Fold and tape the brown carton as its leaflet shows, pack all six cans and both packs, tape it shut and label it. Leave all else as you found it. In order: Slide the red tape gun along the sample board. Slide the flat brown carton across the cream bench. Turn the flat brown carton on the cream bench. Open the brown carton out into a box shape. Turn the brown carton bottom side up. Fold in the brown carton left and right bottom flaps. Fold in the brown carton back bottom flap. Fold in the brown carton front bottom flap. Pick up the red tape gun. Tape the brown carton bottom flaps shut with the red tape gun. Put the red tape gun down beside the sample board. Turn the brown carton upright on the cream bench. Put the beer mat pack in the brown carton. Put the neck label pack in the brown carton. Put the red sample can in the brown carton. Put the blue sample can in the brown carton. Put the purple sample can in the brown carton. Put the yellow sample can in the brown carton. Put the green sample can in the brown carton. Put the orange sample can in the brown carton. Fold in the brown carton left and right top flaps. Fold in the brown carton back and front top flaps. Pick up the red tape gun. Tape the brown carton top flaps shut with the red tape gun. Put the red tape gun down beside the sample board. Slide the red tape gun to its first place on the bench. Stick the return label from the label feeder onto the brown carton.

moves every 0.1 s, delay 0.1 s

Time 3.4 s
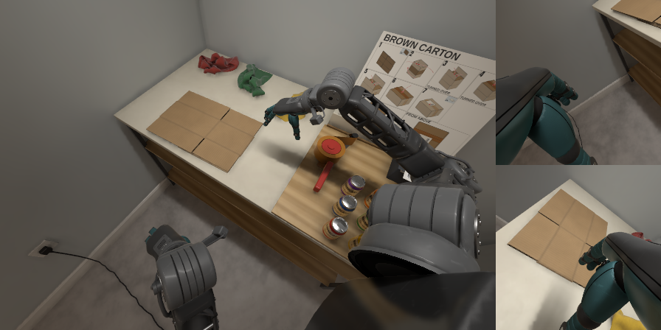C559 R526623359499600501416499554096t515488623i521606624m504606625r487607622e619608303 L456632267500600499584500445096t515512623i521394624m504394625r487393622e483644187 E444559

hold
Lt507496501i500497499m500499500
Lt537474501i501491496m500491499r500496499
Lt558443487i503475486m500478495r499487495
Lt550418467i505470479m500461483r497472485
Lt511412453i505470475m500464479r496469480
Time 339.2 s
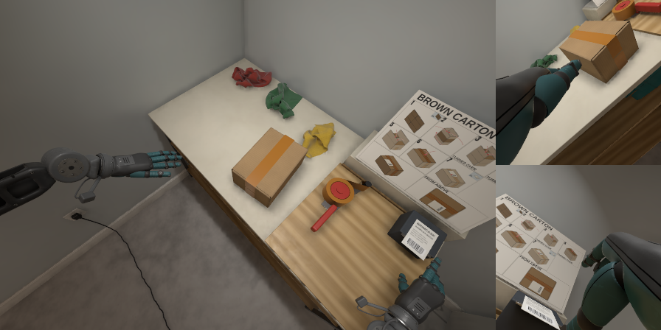C562 R623659250563550559536413535071t515488623i515604624m506543574r490540566e631591173 L422643311505600503416506447028t556396575i526359600m504347602r482356598e354566228 E510562

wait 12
Rt500504501i500498501
R501502501t500518501i500488501
R502505503t500517501
R504510505t500514500i500487500
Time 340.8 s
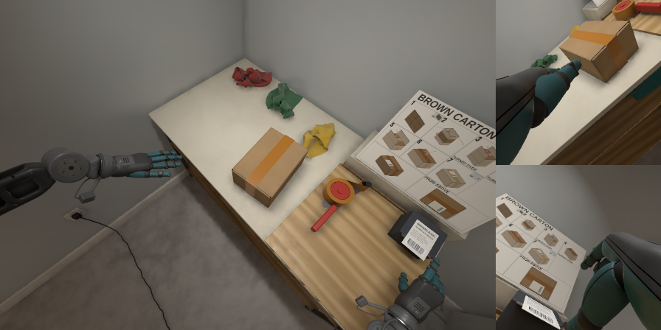C562 R624660250563550559536413535051t515502624i515594625m506543574r490540566e631592173 L422643311505600503416506447028t556396575i526359600m504347602r482356598e354566228 E510562

R506515507t500514500i500489500
R508519509t500515500i500487500
R510521511t500514500i500488500
R511520512t500504500i500488500
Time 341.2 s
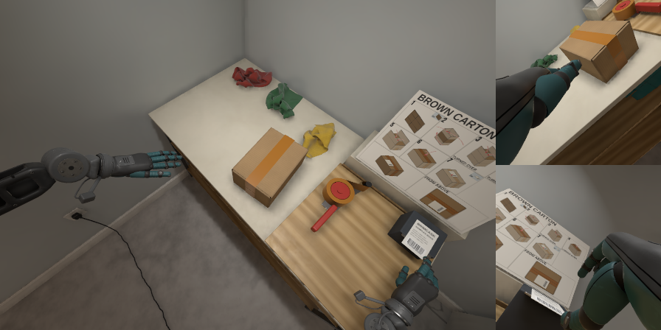C562 R627667254564550559536413534028t515518624i515579625m506543574r490540566e628598173 L422643311505600503416506447028t556396575i526359600m504347602r482356598e354566228 E510562

R512517512t500501500i500495500
R513514512t500501500i500495500
R513511512
R513508512t501500500
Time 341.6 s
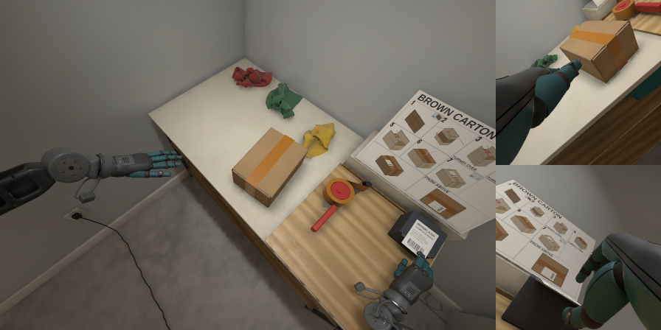C562 R633673259564550559536413534022t515521624i515572625m506543574r490540566e626603173 L422643311505600503416506447028t556396575i526359600m504347602r482356598e354566228 E510562

R512505511t501506500i501493499m500500499r500500499
R511503510t500502500i500497500m500501500r500500499
R508502508t501507499i501493499m500500498r500500499
R506502506t499499500i499504500m500500501r500500501
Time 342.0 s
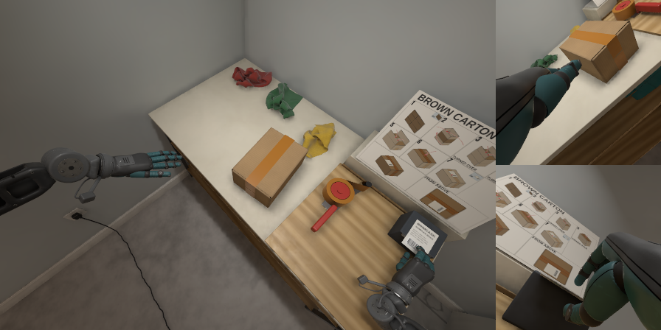C562 R636675263564550559536413534016t515524624i516567625m506544574r490540565e626604175 L422643311505600503416506447028t556396575i526359600m504347602r482356598e353566228 E510562

R503501503t500498500
hold
hold
Rt500504500i500496500
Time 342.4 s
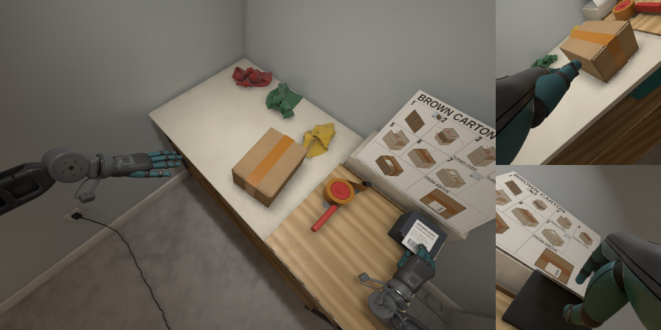C562 R637675264563550559536413535020t515522624i515572625m506544575r490540566e626604175 L422643311505600503416506447028t556396575i526359600m504347602r482356598e354566228 E510562

hold
hold
Rt500503500i500496500
Rt500503500i500496500
Ri500496500
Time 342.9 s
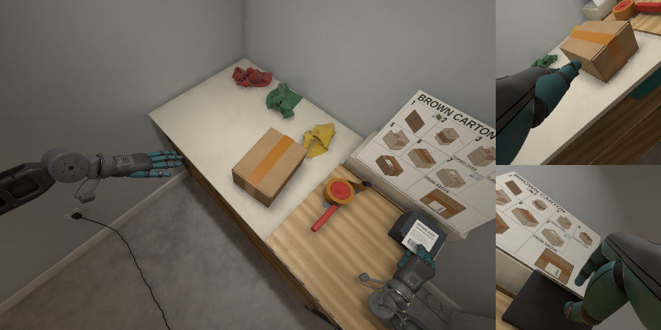C562 R637675264563550559536413535012t515528624i515566625m506543575r490540566e626604175 L422643311505600503416506447028t556396575i526359600m504347602r482356598e354566228 E510562

Rt500503500i500496500
Rt500503500i500496500
Rt499503500i500496500
Rt500503500i501496500
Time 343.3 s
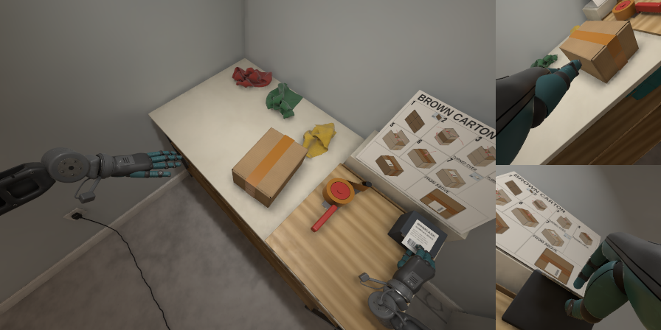C562 R637675264563550559536413535007t515531624i515562625m506543575r490540566e626604175 L422643311505600503416506447028t556396575i526359600m504347602r482356598e354566228 E510562

Rt500503500i501496500
Rt500503500i500496500
Rt500498500i500496500
Ri500495500
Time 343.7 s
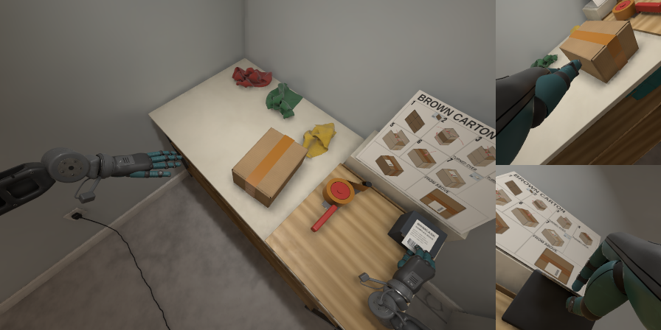C562 R637675264563550559536413535001t515534624i516557626m506543575r490540566e626604175 L422643311505600503416506447028t556396575i526359600m504347602r482356598e354566228 E510562

Rt500502500i500498499m500500499
Rt500508498i501494497m500500498r500500498
Rt501508498m500500497r500500497
Rt500506499i501494498m500500497r500500497
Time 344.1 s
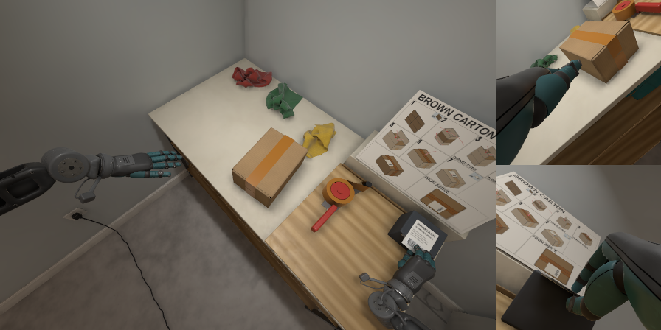C562 R637675264563550559536413534000t515537623i516555625m506544573r490540565e626604175 L422643311505600503416506447028t556396575i526359600m504347602r482356598e353566228 E510562

Rm500500497r500500497 L499500500
Rt500504499i501494498m500500497
Rt500505498i501492497m500500497r500501497
Rt501506498i502490497m500500497
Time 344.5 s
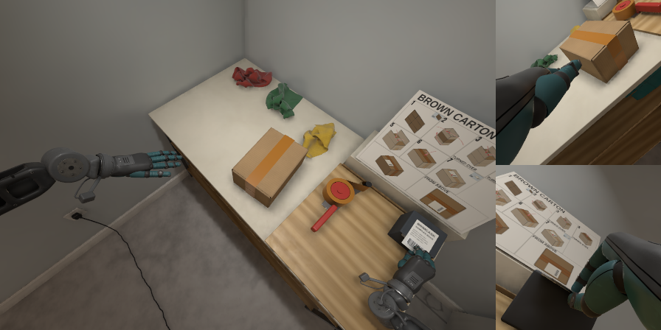C562 R637675264563550559536413534000t515539623i516554625m506544569r490540561e626604175 L422643311505600503416506447028t556396575i526359600m504347602r482356598e353566228 E510562

Rt501507498m500500497r500501497
Rt501508497i502489496m500500497
Rt501509497i502488495m500500497r500501498
R499499499t501509497r500501498
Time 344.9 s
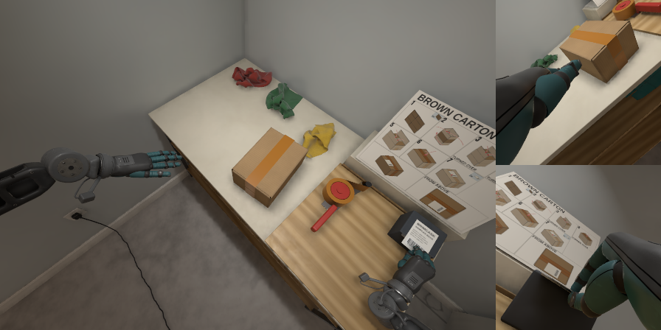C562 R637675264564550559536413534000t515540623i517554625m507544565r490542558e626604175 L422643311505600503416506447028t556396575i526359600m504347602r482356598e353566228 E510562

R498496498500500501500i502488495m500501498r500501498
R495491496m500501498r500501498
R492487493i502487495
R487483489t501509497
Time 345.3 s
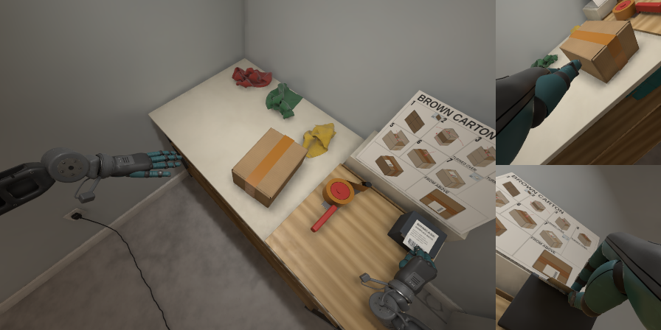C562 R636672263563550559537413534000t516541623i517551624m507545563r490543556e627601174 L422643312505600503416506447028t556396575i526359600m504347602r482356598e353566228 E510562

R487479488i501490496
R485475491
R480471494501500501500
R471469501502499502500
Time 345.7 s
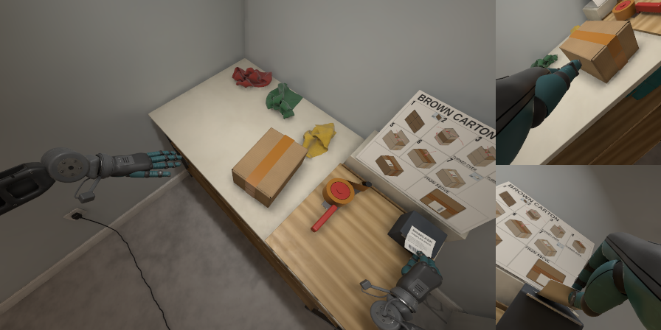C562 R629662258563551559537414534000t515540623i517551624m507545563r490543556e630594174 L422643311505600503416506447028t556396575i526359600m504347602r482356598e353566228 E510562

R463467511503498502500
R457468521504498502500
R453471529504498503500
R451474534503498504500t502510496e486534507
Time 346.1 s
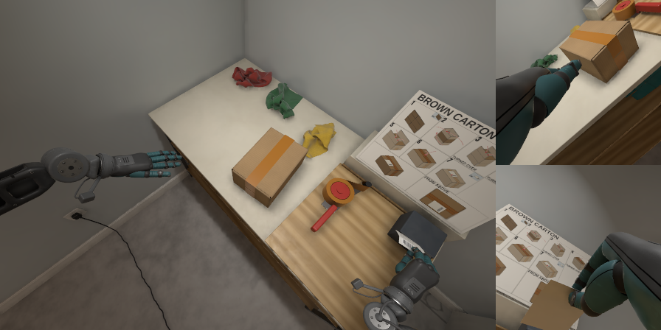C562 R615650264560550562539414532000t515540623i517551624m507545563r490543556e629598175 L422643311505600503416506447028t556396575i526359600m504347602r482356598e353566228 E510562

R451476537503497503500
R451478539503497503500
R451480539503497503500
R451480539503497503500
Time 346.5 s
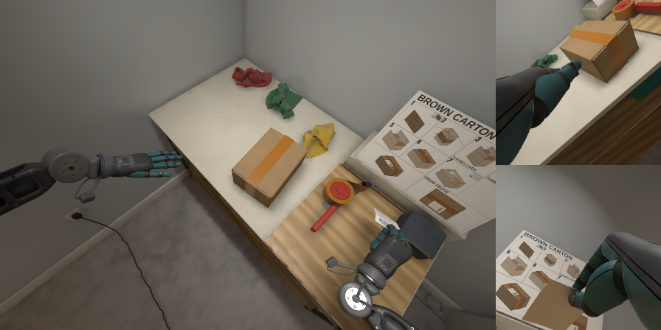C562 R592640281555550566543415529000t515540623i517551624m507545563r490543556e619616180 L422643311505600503416506447028t556396575i526359600m504347602r482356598e354566228 E510562

R452480539503497503500e466542532
R452481540503497503500e464537538
R452481540503497503500e460533541
R451482540503498503500e457528542
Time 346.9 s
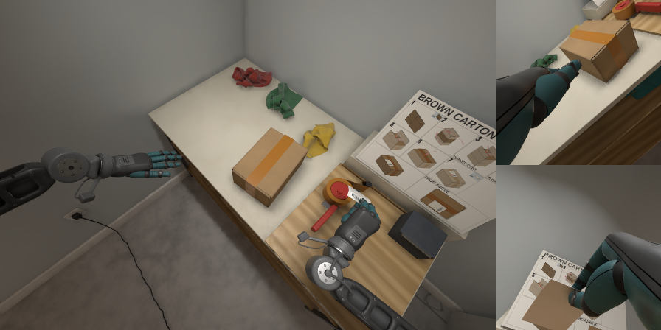C562 R574632295552550570545415528000t515540623i517551624m507545563r490543556e604632195 L422643311505600503416506447028t556396575i526359600m504347602r482356598e353566228 E510562

R451482540503498503500e456522544
R452482541502497502500e456515545
R452481541502497502500e456510544
R452482540502498502500e455505544
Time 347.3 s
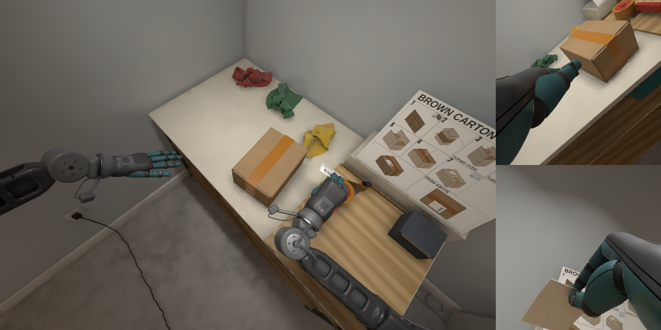C562 R554625311548549572547416526000t515540623i517551624m507545563r490543556e585639213 L422643311505600503416506447028t556396575i526359600m504347602r482356598e354566228 E510562

R452482540502498503500e454499543
R452482541502498502500e454494541
R452482541502498502500e454489540
R452482540502498502500e454485538
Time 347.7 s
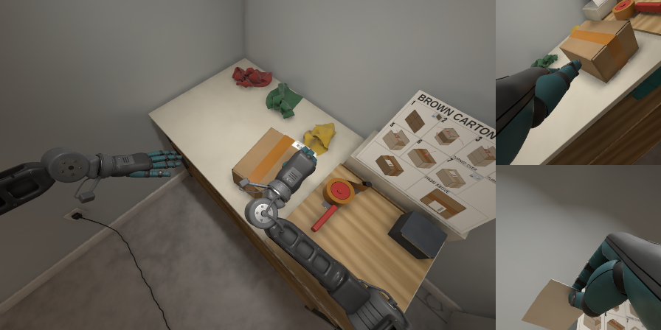C562 R532617330545548575549416524000t515540623i517551624m507545563r490543556e566637230 L422643311505600503416506447028t556396575i526359600m504347602r482356598e354566228 E510562

R452482540502498502500e458478540
R456484537e469470543
R463487531501498501500e479466541
R476491521e488473529
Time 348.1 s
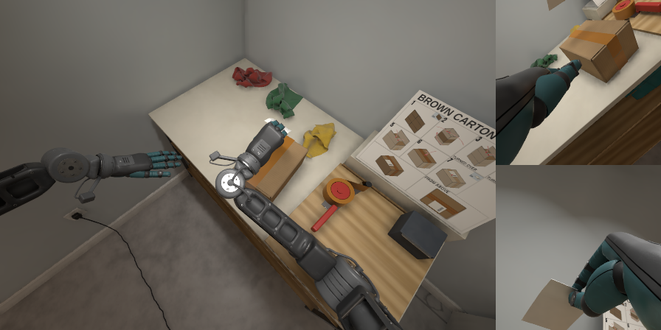C562 R514610345543548577550417523000t515540623i517551624m507545563r490543556e552626247 L422643312505600503416506447028t556396575i526359600m504347602r482356598e354566228 E510562

R489496510
hold
hold
hold
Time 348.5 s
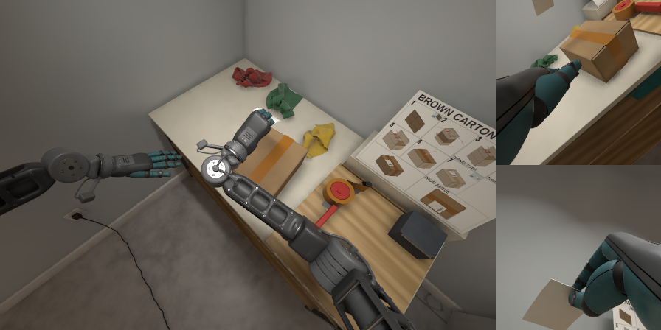C562 R511609347542548577551417524000t515540623i517551624m507545563r490543556e550622250 L422643311505600503416506447028t556396575i526359600m504347602r482356598e354566228 E510562

R500501500 L500502500
R500507500e500507500 L500507500e500507500
R500515500e500515501 L500515500e500516500
R500523499e500522500 L500522500e500522500
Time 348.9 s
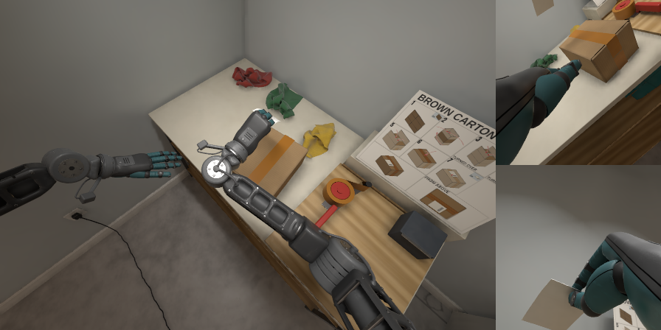C562 R511610347542548577551417524000t515540623i517551624m507545563r490543556e550624250 L422644311505600503416506447028t556396575i526359600m504347602r482356598e354568228 E510562

R500527499e499523499 L500527500e500523502
R500525500e499522499 L500526500e500522502
R500522500t503511496e499521500 L500523500e500521501
R500520500e499521501 L500520500e500521499
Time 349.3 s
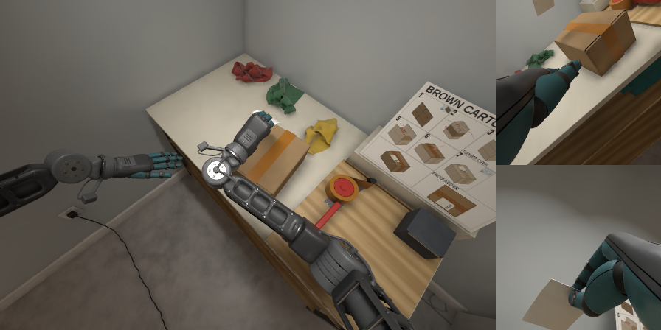C562 R511611347542548577551417524000t515540623i517551624m507545563r490543556e550624250 L422645312505600503416506447028t556396575i526359600m504347602r482356598e354568229 E510562

R500521500e499522500 L500521500e500522500
R500522500e499522500 L500521500e500522500
R500521500e500521501 L500520500e500521500
R500521500e500521501 L500521500e500521500
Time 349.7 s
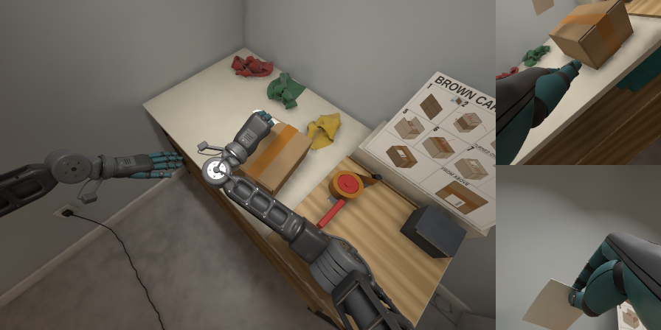C562 R511611347542548577551417524000t515540623i517551624m507545563r490543556e550624250 L422645312505600503416506447028t556396575i526359600m504347602r482356598e354568229 E510562

R500518500e500521501 L500519500e500521499
R500513500e500518502 L500513500e500518498
hold
hold
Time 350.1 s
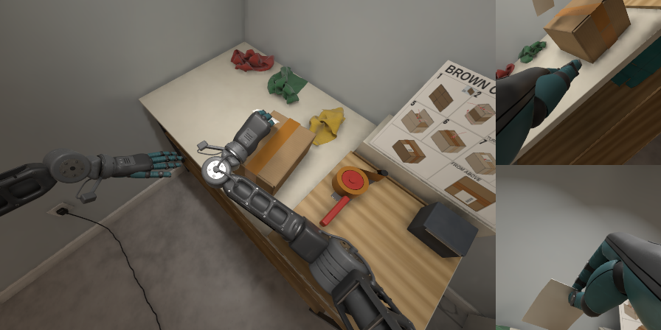C562 R511609347542548577551417524000t515540623i517551624m507545563r490543556e550623250 L422643311505600503416506447028t556396575i526359600m504347602r482356598e353566228 E510562

hold
hold
hold
R499503500497502497500e499494505 L509498511500503502500
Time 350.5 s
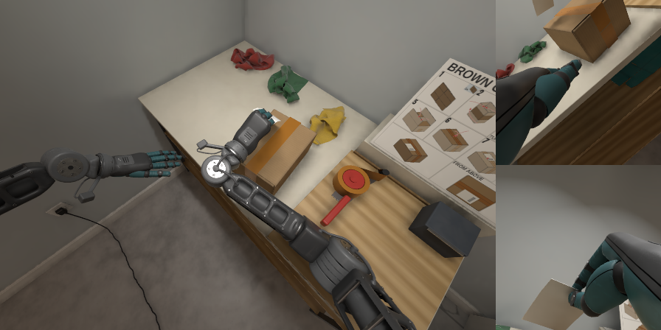C562 R511609347542548577551417524000t515540623i517551624m507545563r490543556e550622250 L422643311505600503416506447028t556396575i526359600m504347602r482356598e354566228 E510562

R497506500494504494500e498489510 L518494524500506503500
R497508501492505492500e497486513 L529489536500510505500
R498510501493505492500e497487511 L533487542499513507500
R498513500495504494500e497490508 L536486543499515509500
